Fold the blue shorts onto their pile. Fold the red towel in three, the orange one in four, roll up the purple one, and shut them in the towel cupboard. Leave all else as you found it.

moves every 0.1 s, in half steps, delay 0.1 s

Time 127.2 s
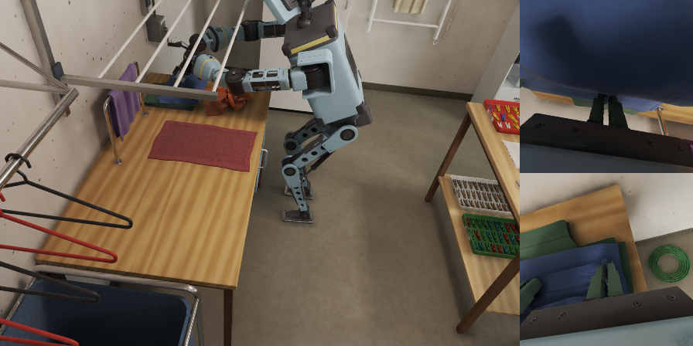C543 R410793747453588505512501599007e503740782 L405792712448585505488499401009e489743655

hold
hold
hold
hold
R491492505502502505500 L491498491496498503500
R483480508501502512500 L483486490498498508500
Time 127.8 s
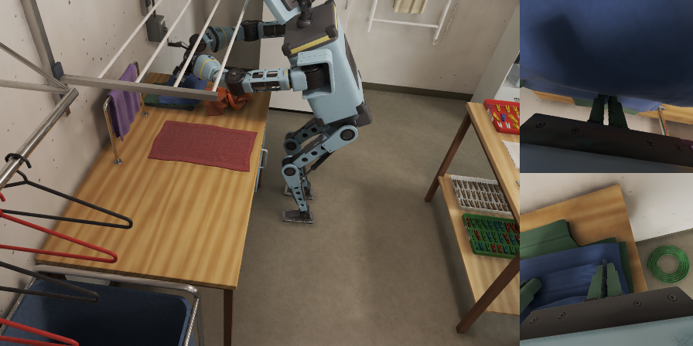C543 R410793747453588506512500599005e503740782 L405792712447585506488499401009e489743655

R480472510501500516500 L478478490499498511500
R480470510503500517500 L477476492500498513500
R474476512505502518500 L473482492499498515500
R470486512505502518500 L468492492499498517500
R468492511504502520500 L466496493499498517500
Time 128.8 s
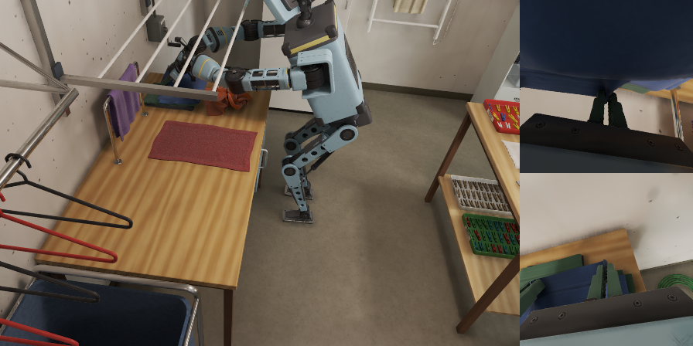C543 R397785748428569507511501599005e503740783 L392785713427568508488500401009e490743657

R498498508
L496500489497498501500
hold
L496502489
R493494510502502505500 L492498489497498505500
R481486511504504515500 L480490491498500514500
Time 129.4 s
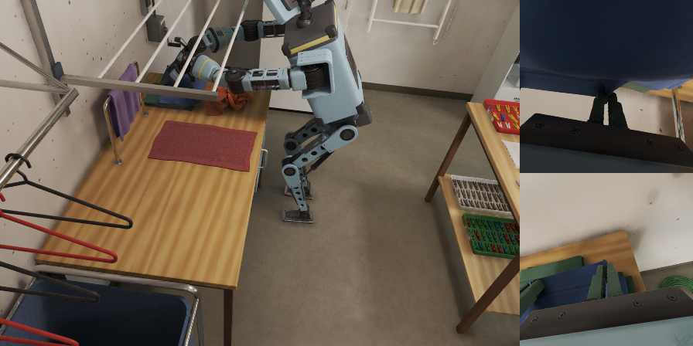C543 R396785748428569508511501599005e503740782 L392785714426567508488500401009e490743657

R474482512505504522500 L471486491500500520500
R472480513505504522500 L469484490501498522500
R471478515505504522500 L468484492501498522500
R473478516505504522500 L468484492500498524500
R479484517504502520500 L476486491500498520500
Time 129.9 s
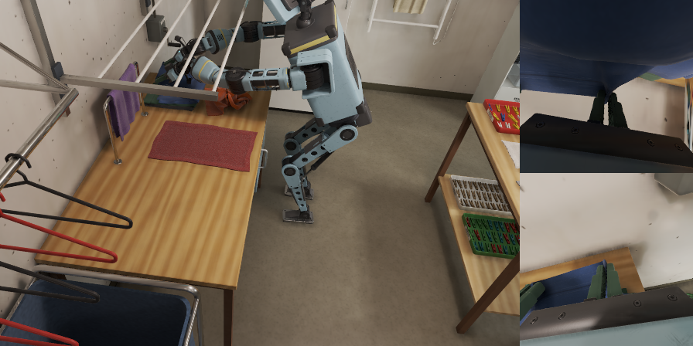C543 R390780749416554510512500599005e503741781 L385781714415552511487500401009e490744658

R489492515504502511500
hold
hold
hold
R497500516502504501510 L493504481498496499510
R497500521502506501525 L493504477498496499521
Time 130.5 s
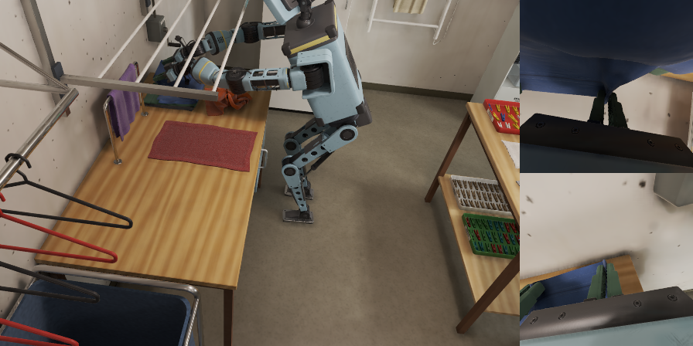C543 R388779749413548510511500599005e503742781 L383780715412547511487500401009e490744659

R496502522 L494506475
R498500510500500500515 L497502488500498500514
R501496512 L500498487
R505490513500500500510 L501490487500498500510
R505488513 L501488485
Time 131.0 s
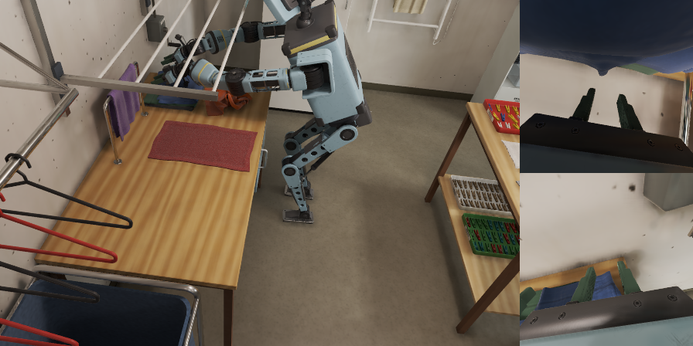C543 R387778754413548512513499599047e503742782 L382780710412547509489499401047e490745657

R506484510501500498505 L505484485502500501505
R524470500499500493500 L520470481507494494500
R542452487498500486505e502466538 L541452479515490487505e490480436
R552442484499500484500e502456538 L550438479518488484500
R553446481499500484504 L551446476518488484500
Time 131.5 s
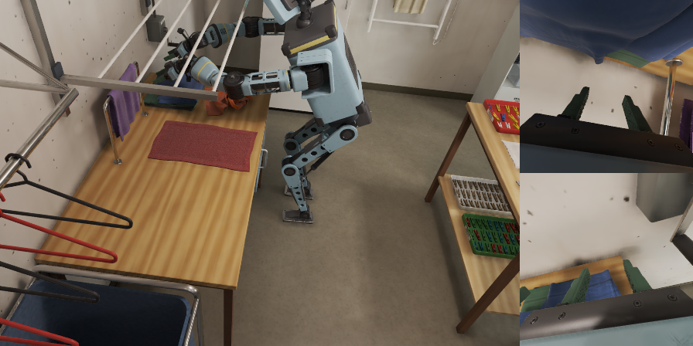C543 R394770754416554512514499599060e504738790 L388772705415551508495507400060e488742646

R560470475497500479500 L553466472521484483500
R570492469497500474505 L556486465523478484500
R575502467498500472500 L561498460523476484500
R576502465497500474504 L561498460523476484500
R576500465497500474500e500486504 L559498459523476484500
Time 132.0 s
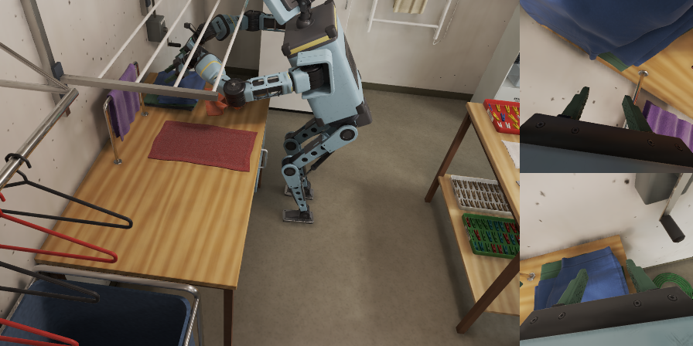C543 R412764747429570511514499599073e505732796 L403765696422562505514526404060e489742631

R575502467497500474504e499486502 L558498461523476484500
R576502465496500471500e499490497 L560500462523476484500
R578504466496500471504e499494497 L560500462523476484500
R576502465497500474500 L560498462523476484500
R576502465497500474505 L560500462524476482500
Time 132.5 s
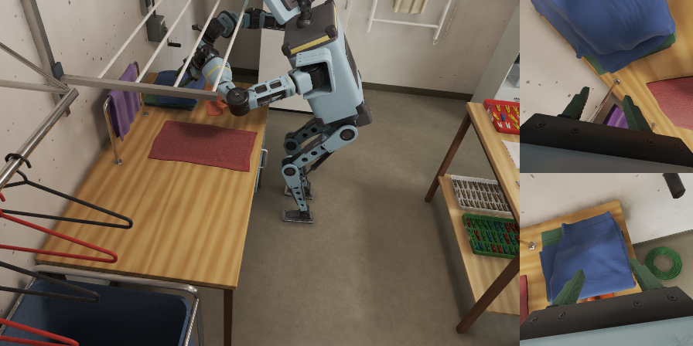C543 R432765738448585508514500599081e505729796 L419764685430571503538541417060e493745619

R577500463498500472500 L560498462523476484500
R578500466498500472504 L560498462523476484500
R576500465497500474500 L560498462523476484500
R572500470497500474500e495498487 L556498465521478483500
R545500479 L536498479512486488500
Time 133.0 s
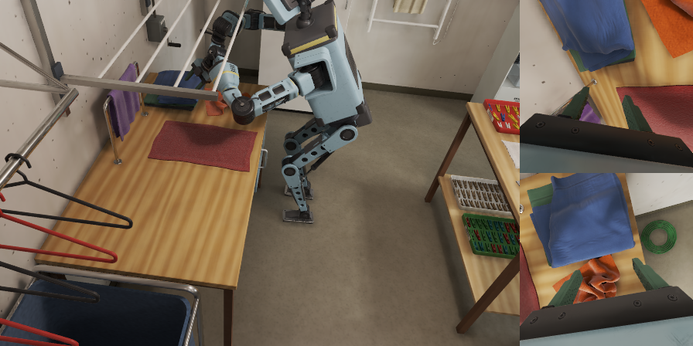C543 R453764728469595505513499599090e504730793 L435763674440580505561549438060e498749608

R514500493 L512500494504494495500
R500500500499500497500
hold
R500500500
hold
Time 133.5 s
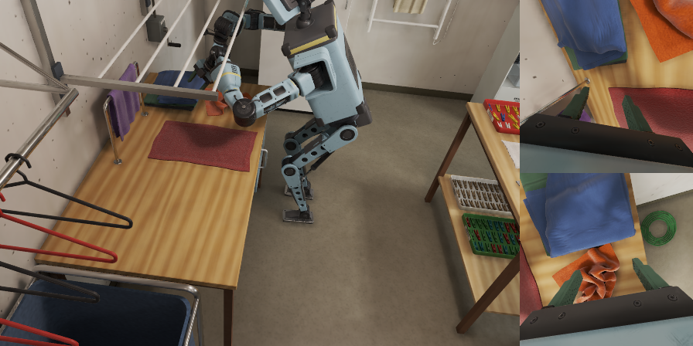C543 R457764727474597504513499599090e503729792 L438763673443582505565549442060e499750606

hold
R474518517500500500487
R447534533500500500473
R437540539
R438538537497498501477
R440538538
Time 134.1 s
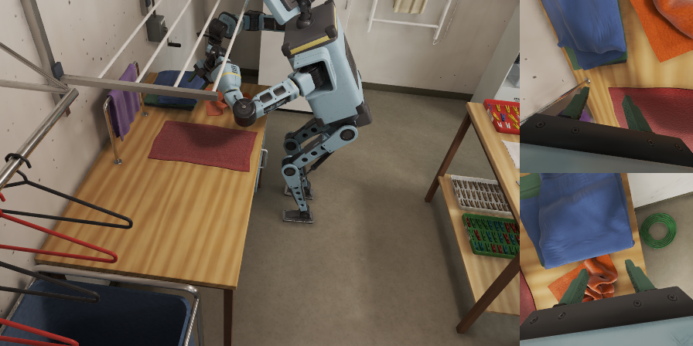C543 R448770732475597504513499599063e504732793 L438763673443582505565549442060e499750606

R444538535
R464538521
R486536507e501510498
R497536501
R499536502
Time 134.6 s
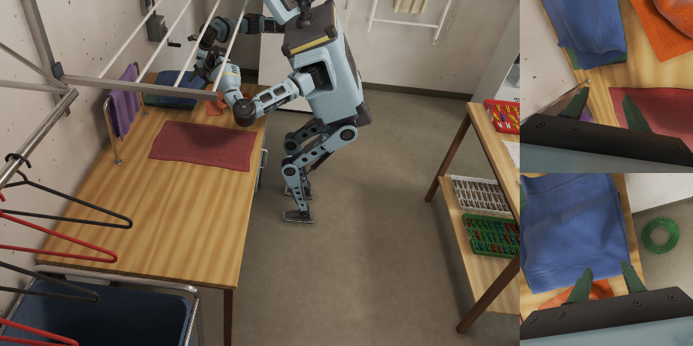C543 R437781739474597503512500599050e504735793 L438763673443582505565549442060e499750606

R500536500
R498534499
R498536499
R497534501
R498522499
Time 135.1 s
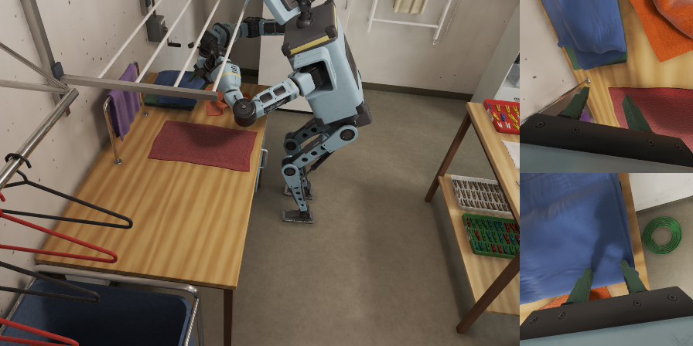C543 R436790739474597503513500599050e505740792 L438763673443582505565549442060e499750606

hold
hold
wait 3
R500498500
hold
hold
